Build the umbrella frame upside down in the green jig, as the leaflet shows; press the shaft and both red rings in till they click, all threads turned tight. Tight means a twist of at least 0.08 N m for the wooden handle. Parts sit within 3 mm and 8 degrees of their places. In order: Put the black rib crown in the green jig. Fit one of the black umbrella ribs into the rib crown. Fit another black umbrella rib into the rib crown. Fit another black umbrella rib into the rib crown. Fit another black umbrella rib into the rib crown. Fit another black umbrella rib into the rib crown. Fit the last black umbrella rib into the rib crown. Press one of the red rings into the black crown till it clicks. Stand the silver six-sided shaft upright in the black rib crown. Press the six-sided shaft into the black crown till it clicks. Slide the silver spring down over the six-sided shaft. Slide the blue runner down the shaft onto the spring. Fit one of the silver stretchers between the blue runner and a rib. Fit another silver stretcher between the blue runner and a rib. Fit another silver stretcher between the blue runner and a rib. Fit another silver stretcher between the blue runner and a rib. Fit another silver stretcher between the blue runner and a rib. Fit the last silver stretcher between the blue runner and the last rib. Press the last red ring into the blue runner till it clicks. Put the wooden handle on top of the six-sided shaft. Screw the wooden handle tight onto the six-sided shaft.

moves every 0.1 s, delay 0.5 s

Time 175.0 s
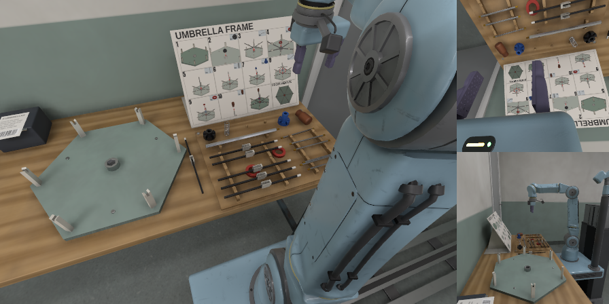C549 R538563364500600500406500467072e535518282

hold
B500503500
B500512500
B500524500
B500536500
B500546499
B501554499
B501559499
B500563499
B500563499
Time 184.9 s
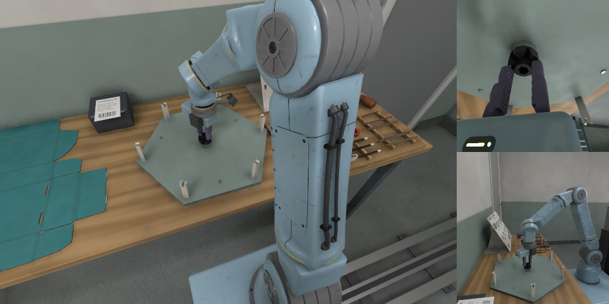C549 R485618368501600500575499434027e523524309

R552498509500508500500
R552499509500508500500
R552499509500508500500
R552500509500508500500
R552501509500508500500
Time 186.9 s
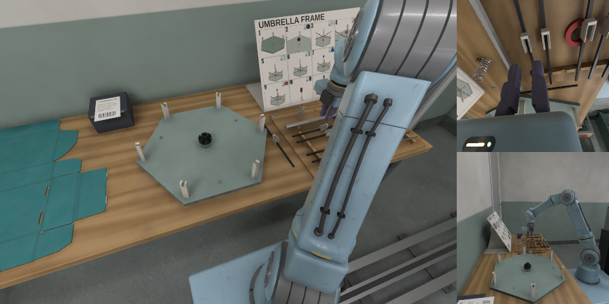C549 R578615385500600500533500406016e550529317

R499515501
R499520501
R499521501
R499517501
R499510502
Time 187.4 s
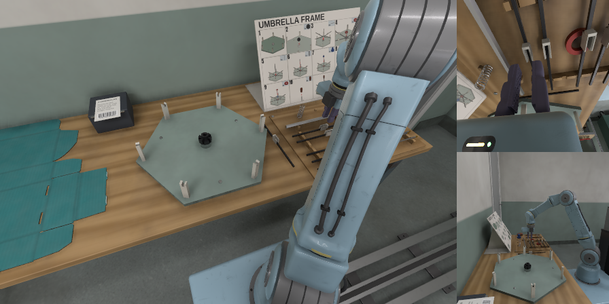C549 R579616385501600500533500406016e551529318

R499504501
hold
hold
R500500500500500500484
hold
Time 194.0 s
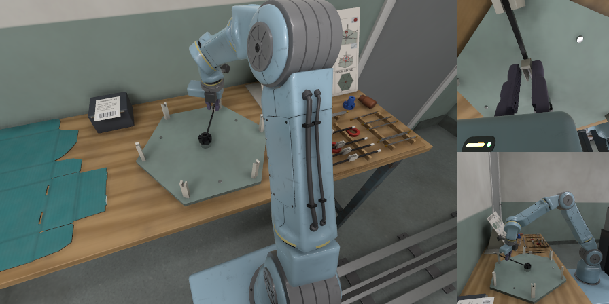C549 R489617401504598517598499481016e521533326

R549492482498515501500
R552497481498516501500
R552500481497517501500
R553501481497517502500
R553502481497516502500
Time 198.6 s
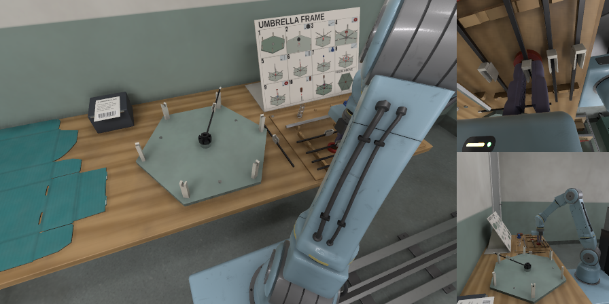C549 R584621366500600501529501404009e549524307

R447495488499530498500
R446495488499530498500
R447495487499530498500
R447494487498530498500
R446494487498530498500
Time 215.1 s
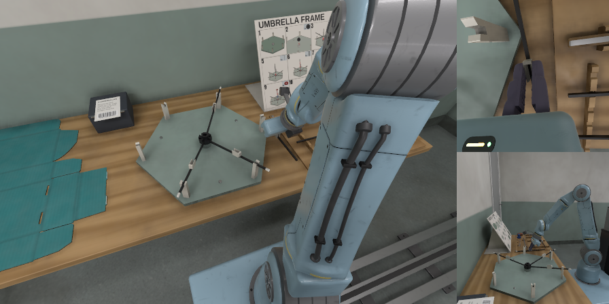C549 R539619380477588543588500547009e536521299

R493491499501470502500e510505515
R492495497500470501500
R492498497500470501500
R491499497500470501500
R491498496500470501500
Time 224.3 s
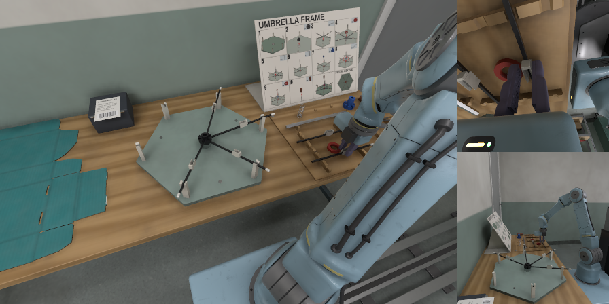C549 R588626360500600500533500406016e562525300

hold
hold
hold
R495487500500503500500
R488475500500507500500
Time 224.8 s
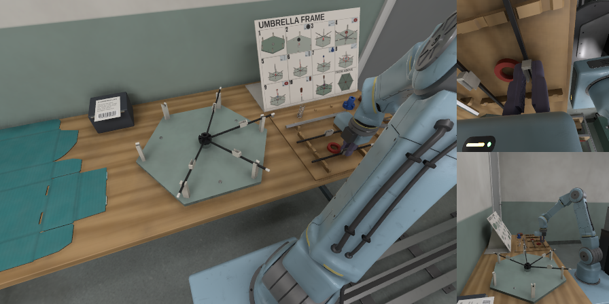C549 R588626360500600500533500406009e562525300

R474474501500517499500
R463481501500526499500
R456487501500530499500
R455491501500530499500
R455493502500530499500
R455493501500531500500
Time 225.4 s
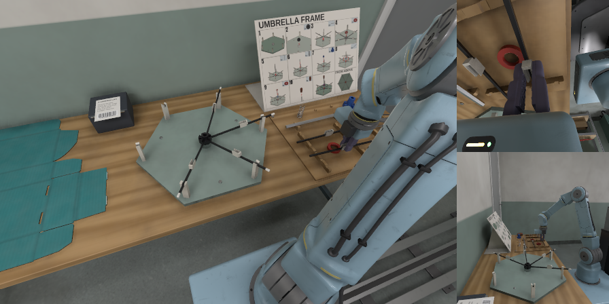C549 R582618360500600500520500402009e555522297

R456493501500531500500
R456494500499530499500
R455494500499530499500
R455494501499531500500
R455494501499532500500
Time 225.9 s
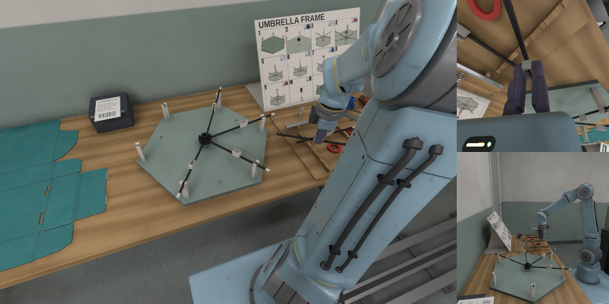C549 R558613360502600499465500406009e543520292

R455495501499531499500
R455496501499530499500
R455497501498530500500
R454498501498531500500
R454499501498531500500
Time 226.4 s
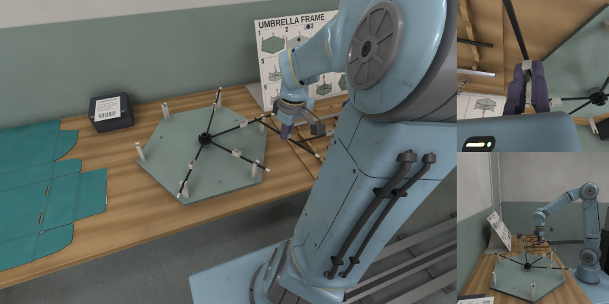C549 R534609360502600496419500441009e537519290

R453499500498531500500
R454500500498531501500
R453500501498531501500e495505519
R453500501497531501500
R453500501497531502500
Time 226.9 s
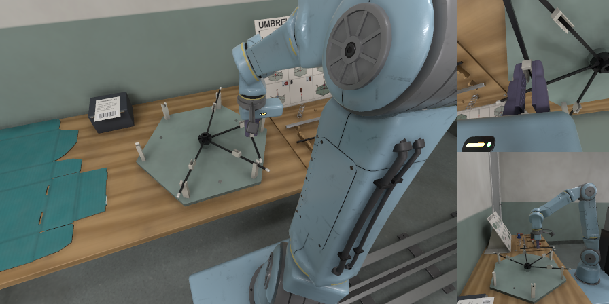C549 R509608360501600492400500493009e534520296

R452500501498531502500
R453500501499531502500
R453501501499531502500
R454503501499530502500
R455505502499529502500
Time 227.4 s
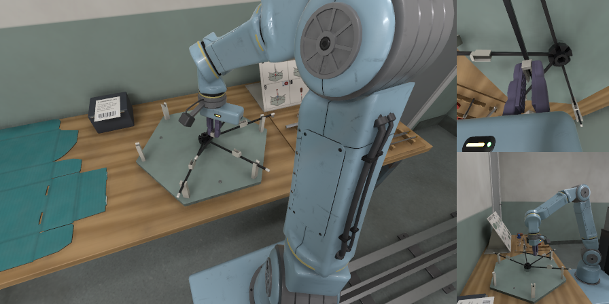C549 R484608360494599489413500549009e530523306

R464509502499524502500
R475511501499517502500
R488508501500509501500
hold
R500500500
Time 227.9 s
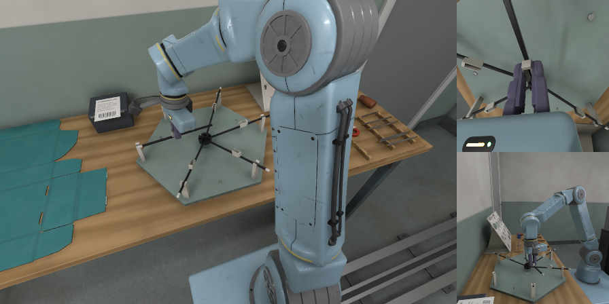C549 R458609361486599492452500588009e520526313

hold
R500500500
R501502501
R502505501
R501509500
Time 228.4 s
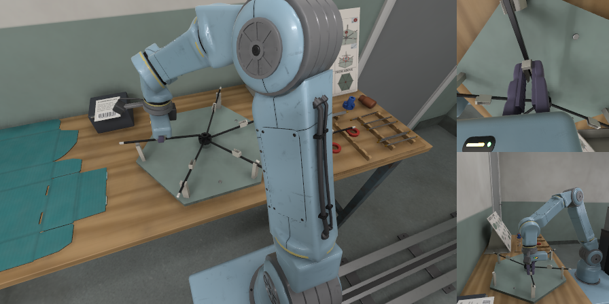C549 R452612361483598494467500594009e516528315

R500511499499500500500
R500509500
R500505501501500500500
hold
hold
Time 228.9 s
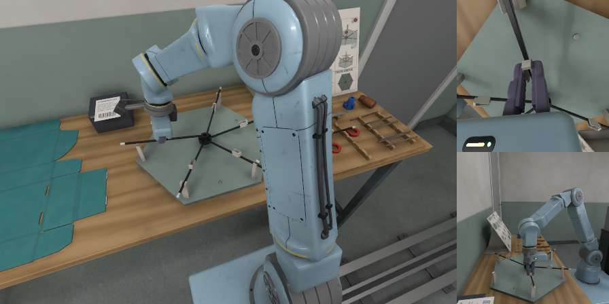C549 R452614361483598494467500594009e516528316

hold
R500500500500500500510
R500500500500500500507
hold
hold
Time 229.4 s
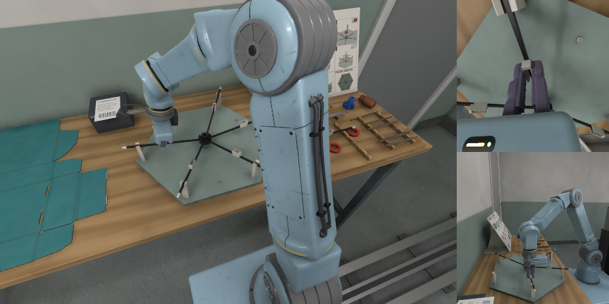C549 R452617361483598494467500594009e516529317

R500499501
R500497502
R504490503
R510480504
R523477505
R540483507500500499500e521491485
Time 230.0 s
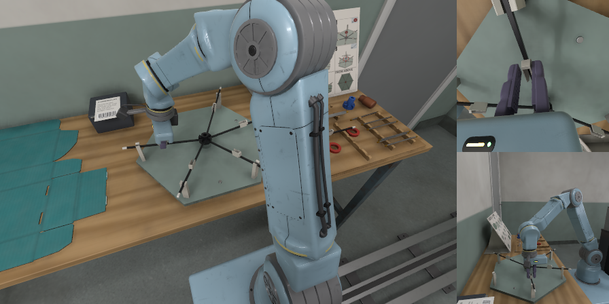C549 R452617361483598494467500594016e516529317

R552490508501500498500e523491484
R556496508501500497500
R556500508
R555502509500500498500
R556502509501500497500
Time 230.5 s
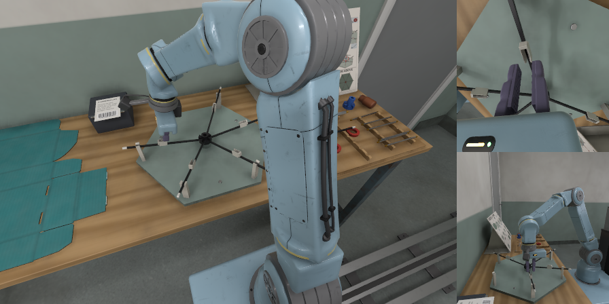C549 R459609363483598494467500594016e522526312

R556502509501500497500
R556502508
R556502508500501498500
R555502508501501497500
R556502509501500497500
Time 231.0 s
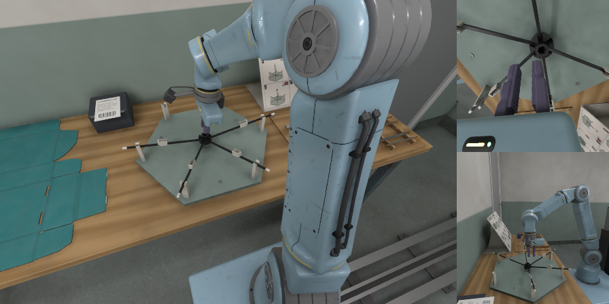C549 R489607368487599495467500594016e531522304

R555502509500500497500
R556502509500500497500
R556502508501500497500
R555502508e518503507
R556503509501500498500
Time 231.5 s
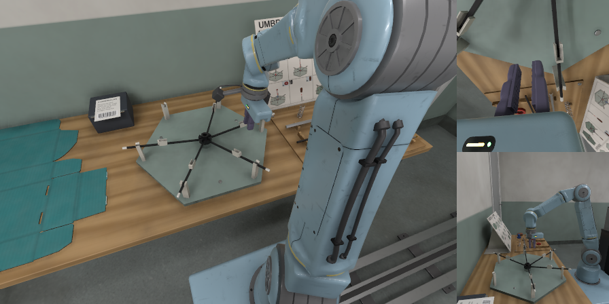C549 R519608373491600497467500594016e537521302

R557504509501500497500
R554505508501500497500
R554507508
R546511507501500498500
R532514505
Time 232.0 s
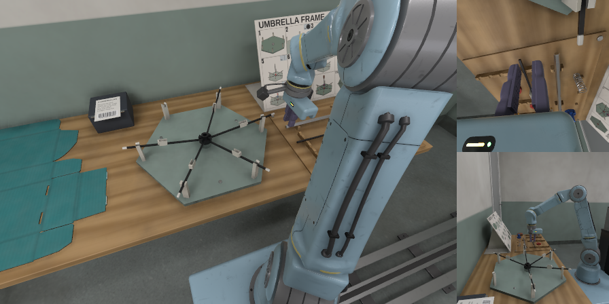C549 R553610378495600498467500594016e545523306

R518511503
R507505501500501499500
R501501500
hold
hold
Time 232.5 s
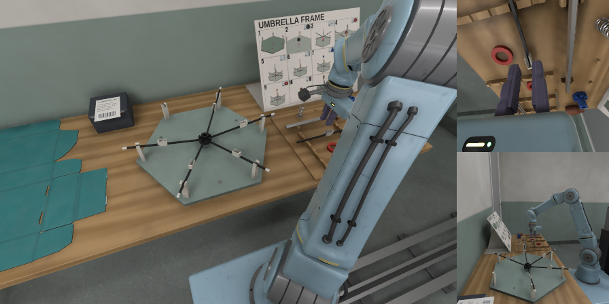C549 R578615382499600500467500594016e555527313

R500510499
R500519499
R500522499
R500519499
R500513499
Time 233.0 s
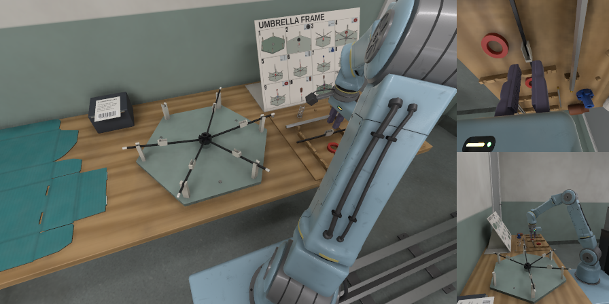C549 R580616383500600500467500594016e555528314

R500507499499500500500
hold
R501501500
hold
R500500500500500500484
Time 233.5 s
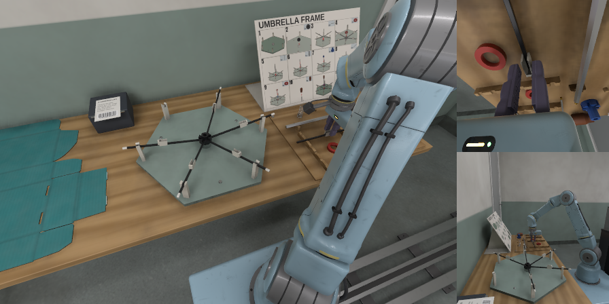C549 R580625382500600500467500595016e557530317

hold
hold
hold
hold
hold
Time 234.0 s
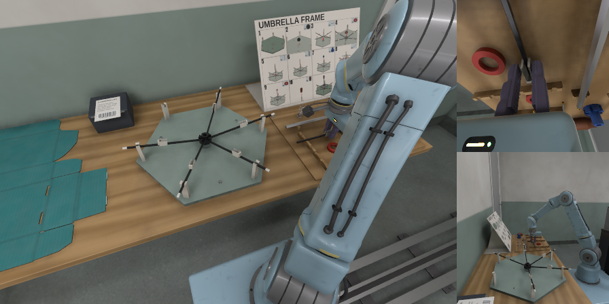C549 R580626382500600499467501595016e557530318

hold
hold
R496488501500498499500
R490476501500495499500
R474473502501487499500
